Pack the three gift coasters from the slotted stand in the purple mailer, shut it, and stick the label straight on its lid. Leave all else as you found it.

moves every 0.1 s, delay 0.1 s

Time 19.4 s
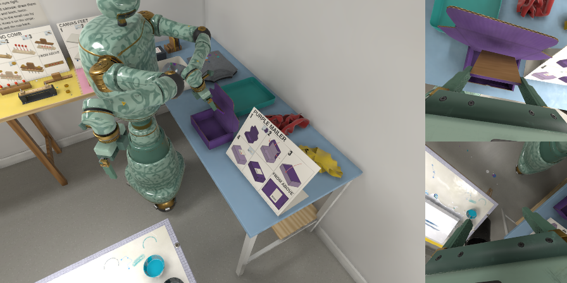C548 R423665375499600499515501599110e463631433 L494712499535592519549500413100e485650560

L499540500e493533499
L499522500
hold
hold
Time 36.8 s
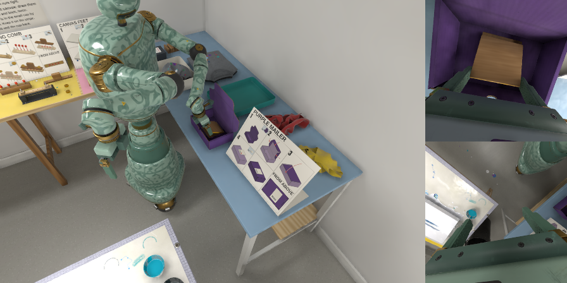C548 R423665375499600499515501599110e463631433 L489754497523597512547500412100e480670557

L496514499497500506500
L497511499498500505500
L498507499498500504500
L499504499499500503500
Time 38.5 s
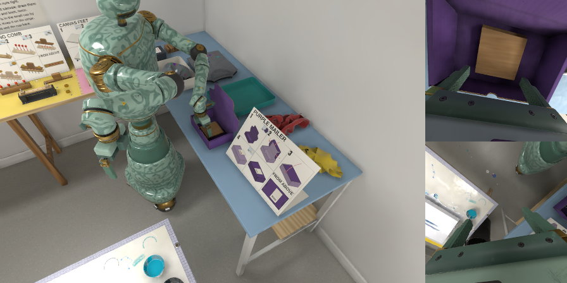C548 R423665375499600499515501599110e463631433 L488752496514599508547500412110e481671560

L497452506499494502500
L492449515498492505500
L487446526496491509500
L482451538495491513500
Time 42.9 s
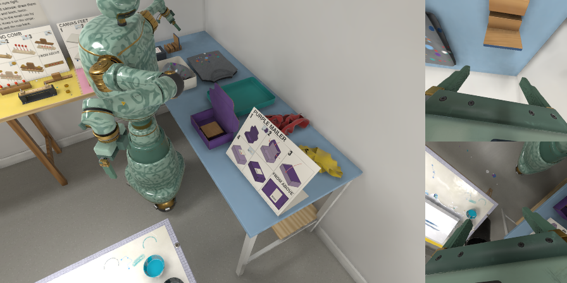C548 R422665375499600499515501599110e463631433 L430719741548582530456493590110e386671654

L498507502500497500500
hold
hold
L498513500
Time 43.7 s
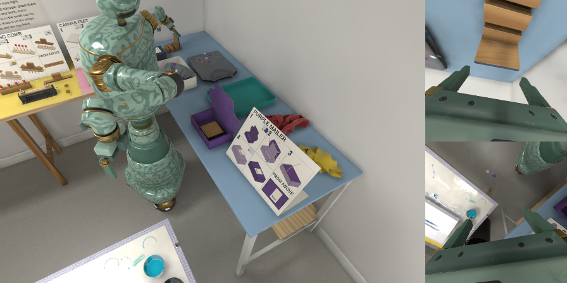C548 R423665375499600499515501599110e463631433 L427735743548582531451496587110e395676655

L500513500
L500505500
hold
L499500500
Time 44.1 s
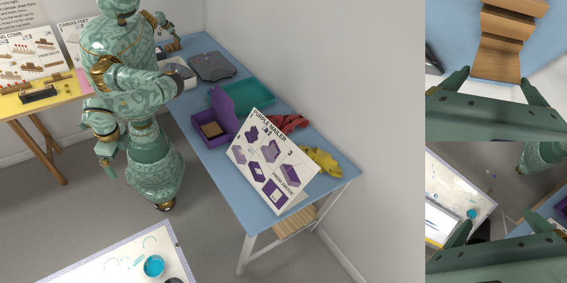C548 R423665375499600499515501599110e463631433 L427740743548582532451495587110e399676656

L499500500500500500497
hold
L500500500500500500497
hold
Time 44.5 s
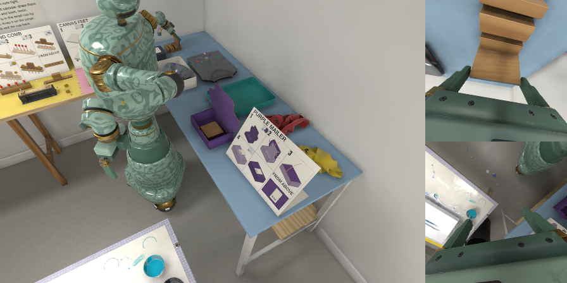C548 R423665375499600499515501599110e463631433 L427740743548582532451495587107e399676656

L500499500500499500497
L500499500
L499500500500500500497
hold
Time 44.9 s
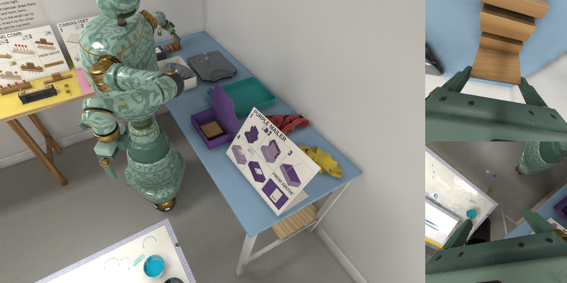C548 R423665375499600499515501599110e463631433 L427740743548582532450495586101e398676655

L500500500500500500497
hold
hold
L500494500
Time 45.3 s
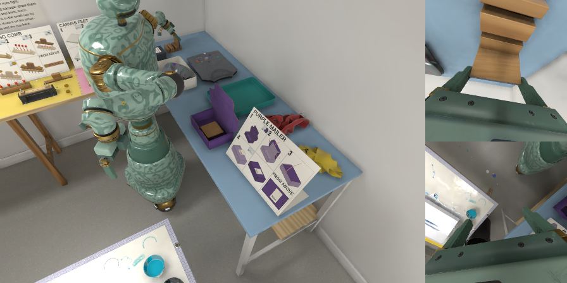C548 R423665375499600499515501599110e463631433 L427740743548582532450495587100e398676655

L499486500
L499475500
L501469499501502501500
L512472493506510506500
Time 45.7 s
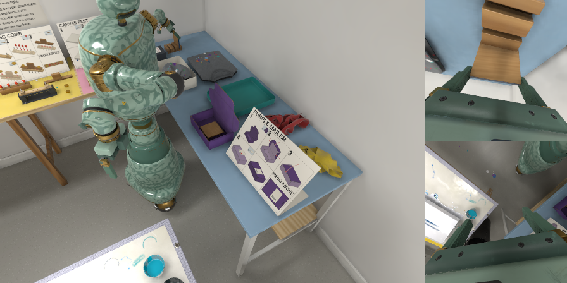C548 R423665375499600499515501599110e463631433 L427735743548582532450495587100e394676654

L525479484512519512500
L538486474516525516500
L547490467517528518500
L551493462516529519500
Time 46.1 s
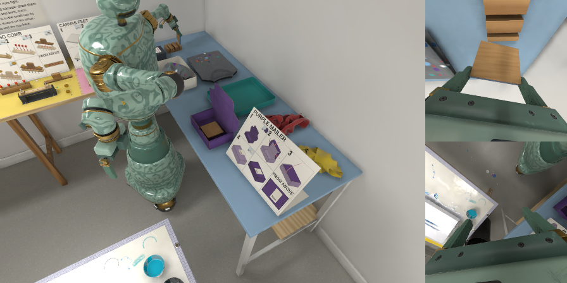C548 R423665375499600499515501599110e463631433 L437726737543584534473476593100e384675652

L551495460515528519500
L550496458514528519500e507488508
L548496456512528520500e515487511
L546496454511528520500e521483514
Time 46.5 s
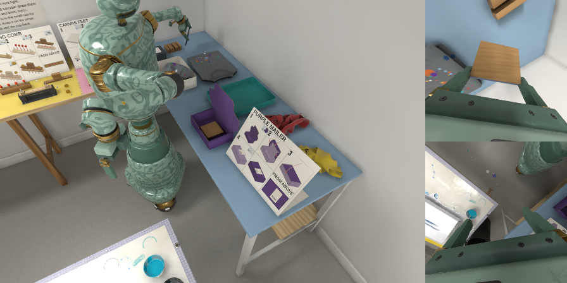C548 R423665375499600499515501599110e463631433 L457724721533587538520455587100e384671653

L544496453509528520500e528479516
L541496451508528521500e535478516
L539496449506528521500e539478514
L535496446505528521500
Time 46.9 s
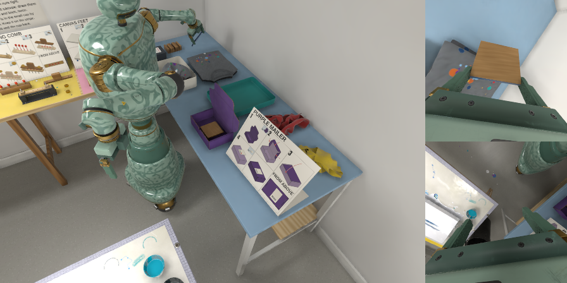C548 R423665375499600499515501599110e463631433 L476723701522589539564457563100e394663659

L531495444503527521500
L527494441501527521500
L523493439500527521500
L517493436498526521500
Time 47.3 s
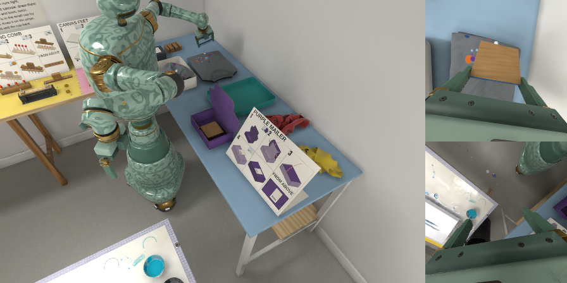C548 R423665375499600499515501599110e463631433 L489722677509592538593478530100e413653663

L511493434496525520500
L506493434494524519500
L502492433493523518500
L498492433492522517500
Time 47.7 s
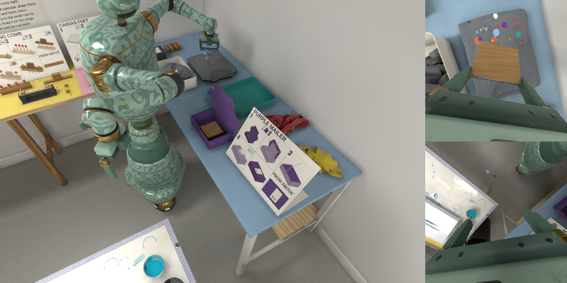C548 R423665375499600499515501599110e463631433 L494720650495594533600507494100e433646660

L494491433491521517500
L491491433490519516500
L489491433490518514500
L487491433489516513500
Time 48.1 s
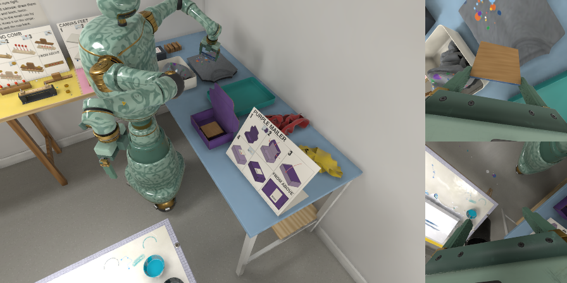C548 R423665375499600499515501599110e463631433 L491717622481595526589528463100e449641653

L486490434489515512500
L485490434489514510500
L484491434489514509500e533493469
L483491434489513508500
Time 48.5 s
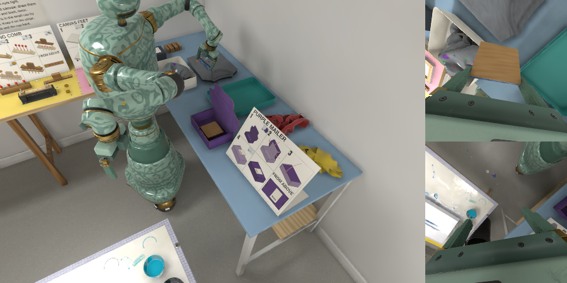C548 R423665375499600499515501599110e463631433 L485714595470594518572535440100e464639643

L484490434489511507500
L484491433489510506500
L485491433490509504500
L487492433490508501500
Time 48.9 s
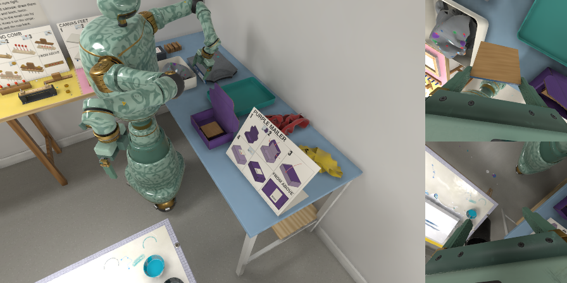C548 R423665375499600499515501599110e463631433 L478711568462592511556532424100e476638628

L490493433491507498500
L495494432492506495500
L500495431493504491500
L507497431495502485500
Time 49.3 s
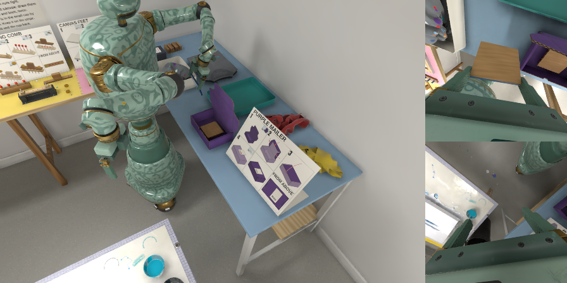C548 R423665375499600499515501599110e463631433 L473708540465593505547522414100e486639608

L514500433498501481500
L523506436501499476500
L529514441504498472500
L532527452506498472500
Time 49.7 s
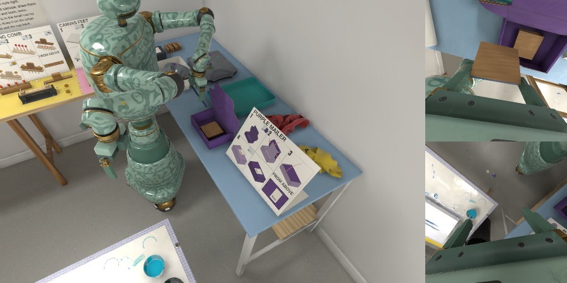C548 R423665375499600499515501599110e463631433 L477710513489599504548509412100e489636582

L530538464507499475500e486513439
L522541479505501484500e488520458
L512534490502503492500e493522478
L505520497
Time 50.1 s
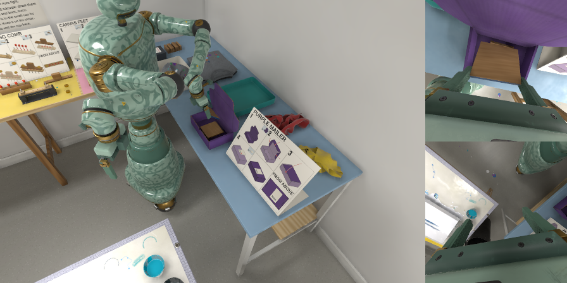C548 R423665375499600499515501599110e463630433 L488724498521597514549502413100e484641557

hold
hold
L501498500500500499500
L501501500
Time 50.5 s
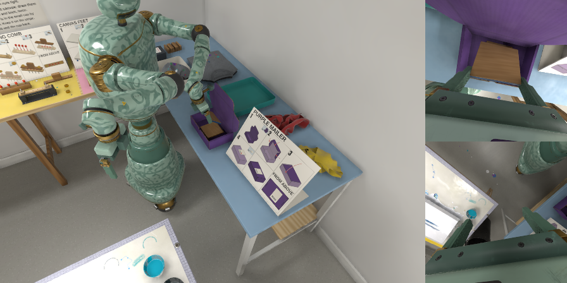C548 R423665375499600499515501599110e463631433 L489730497523596513547501412100e484645555

L505509502500500499500
L509518503500499499500
L508523503
L503524501500500499500
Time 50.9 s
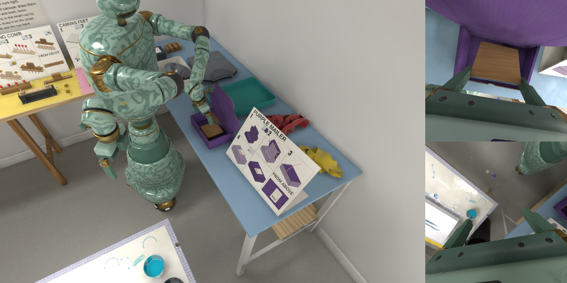C548 R423665375499600499515501599110e463631433 L491734497524596513548500412100e484648555

L500523500
L499520500
L498516500
L497512499
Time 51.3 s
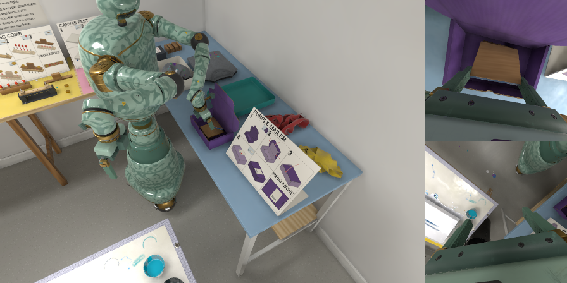C548 R423665375499600499515501599110e463631433 L491743498525596514548500412100e482655554

L495511498499500501500
L494511497498500502500
L494513497498500503500
L495514497498500503500
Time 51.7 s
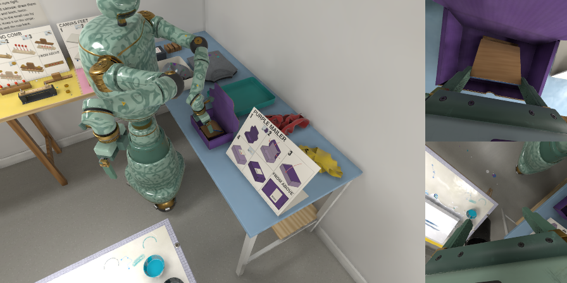C548 R423665375499600499515501599110e463631433 L490749497524596512548500412100e481659554

L495514498498500504500
L495514498497500504500
L497513499497500504500
L498510499498500503500
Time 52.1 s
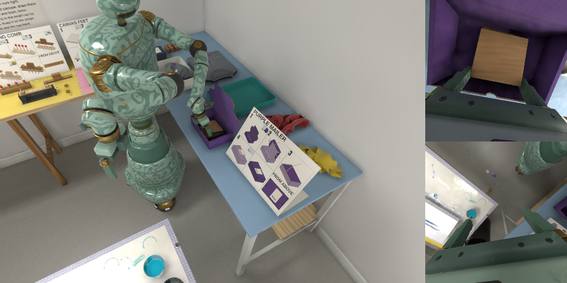C548 R423665375499600499515501599110e463631433 L488755496518598510548500412100e480665554

L499506500498500502500
L499503500498500502500
L500502500
L500501500
